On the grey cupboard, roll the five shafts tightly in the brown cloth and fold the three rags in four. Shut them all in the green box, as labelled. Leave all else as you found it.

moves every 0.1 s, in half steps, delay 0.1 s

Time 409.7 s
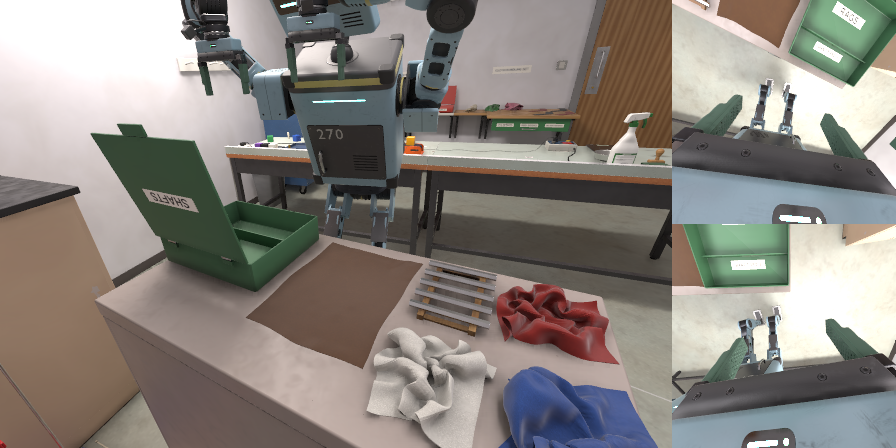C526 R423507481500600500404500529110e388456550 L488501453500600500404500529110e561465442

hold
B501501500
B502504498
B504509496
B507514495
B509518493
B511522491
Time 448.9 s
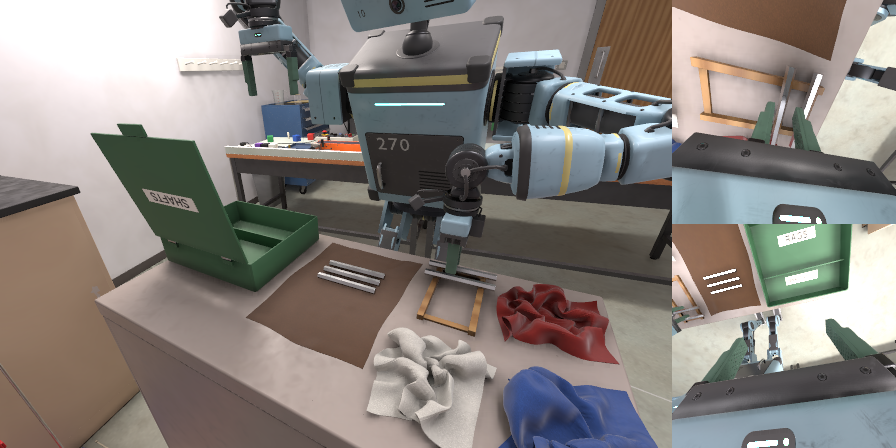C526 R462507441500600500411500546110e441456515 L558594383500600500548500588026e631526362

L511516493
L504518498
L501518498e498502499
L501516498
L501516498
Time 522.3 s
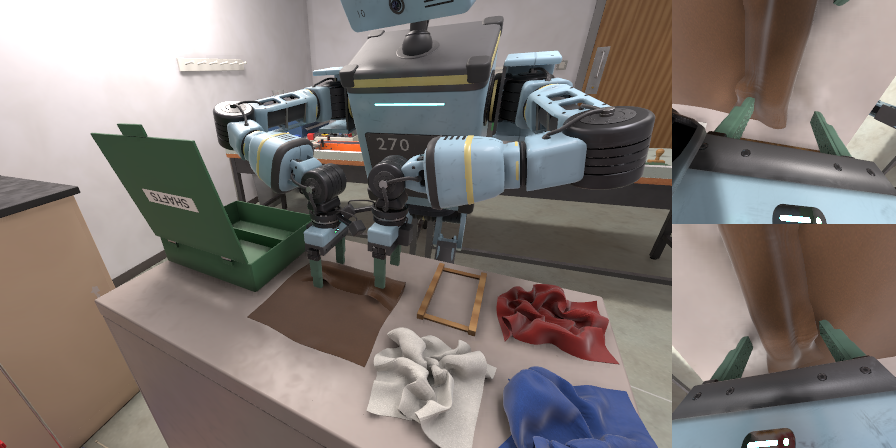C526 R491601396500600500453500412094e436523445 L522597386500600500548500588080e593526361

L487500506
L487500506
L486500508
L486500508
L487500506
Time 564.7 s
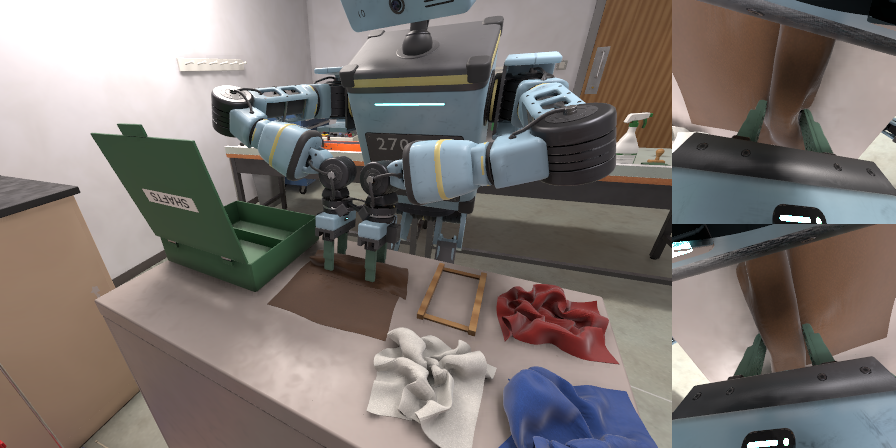C526 R494600404492599485454483413051e436515445 L517601391492598484546518587047e585525363

R498500496 L498502496
R498502496500500500496 L499502497500500500496
L499500497
R498502499500500500496 L499502497500500500496
L499502497
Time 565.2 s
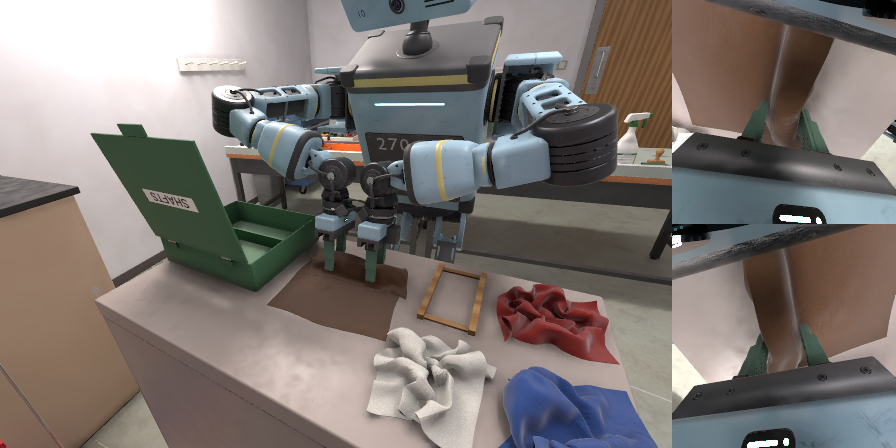C526 R493600403492599485454483413040e436515444 L516601390492598485546517587040e585525362

R499500497500500500496 L498502499500500500496
hold
R498502499500500500496 L500504500501500498496
L501504498
L501506498500500500496
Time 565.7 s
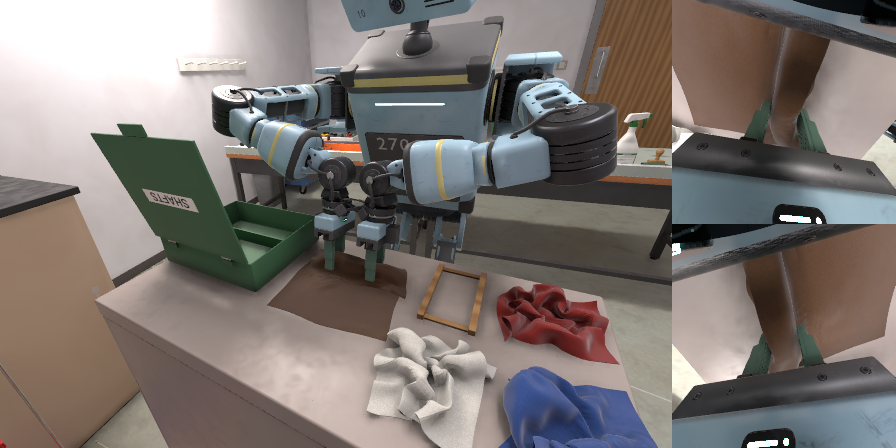C526 R493600402492598484453482413036e436515444 L516601390492598485546517587037e585525363

R500504500500500500496
R498504499500500500496 L501506498501500498505
R498506499503498499506
hold
hold
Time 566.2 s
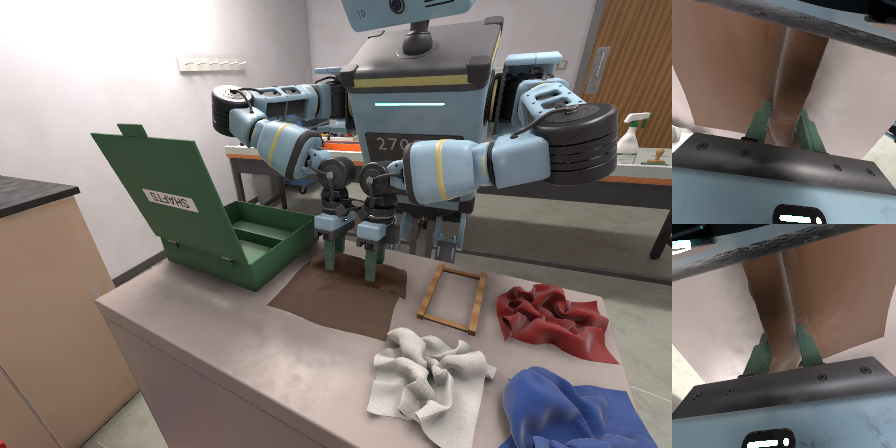C526 R493600402492598485454483413034e436515444 L516601389492598484546518587035e585525363

R499504502500500500500
R499504502500500500505 L502506501501500498505
hold
R500506500503500499505 L502506501501500498505
R500506500503500499505 L500506500501500498505
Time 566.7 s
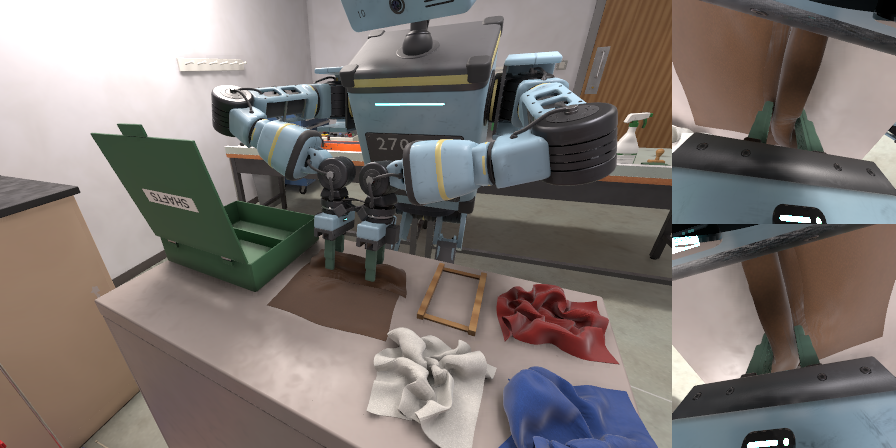C526 R493600402492598484454482413028e436515444 L516601389492598484546518587030e585525363

hold
R499506502500500500505 L502504501500500500505
hold
hold
R499506502513500494500 L503502502511500493500
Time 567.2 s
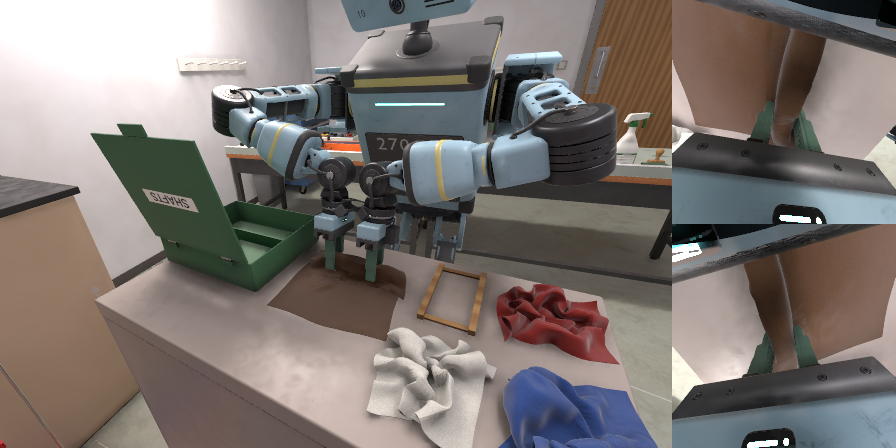C526 R493600402492598484454482413027e436515445 L516601389492598484546518587028e585525363

R500504504524500489500 L503500502522502488500
R500502504525500487500e500500500 L503500502525502487500
R500502504525500487500 L503498502525500487505
R500500504524500489500 L503496502523500486500
R500500504524500489500 L503496502522502488500
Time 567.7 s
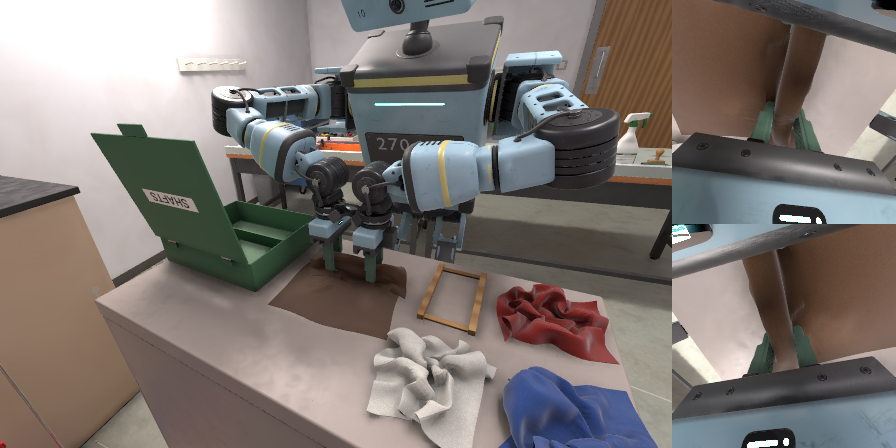C526 R493599402502600503453503412027e436515444 L516600390501600503547496588027e586527363

R501500503524500489500 L503496502522502488500
R501500503524500489500 L502496501522500488500
R499500502524500489505 L501496503522500488500e487506506
R499498502522500488500 L501496503522502488505
R501498503522500488500 L501496503522502488500
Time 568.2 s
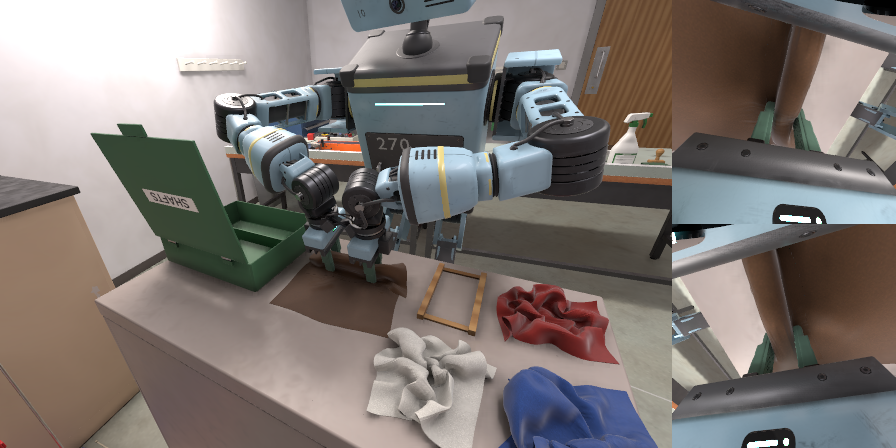C526 R493599403514595526455530416026e438520442 L516600390514596526545471584027e583530364

R501498503522500488500 L501496503522500488500
R501500503522500488500 L502496501522500488500
R499500502524500489500e517514485 L502496501524500489500
R499500502524500489500 L502496501524500489500
R500498500521500489500 L502496501522502488500
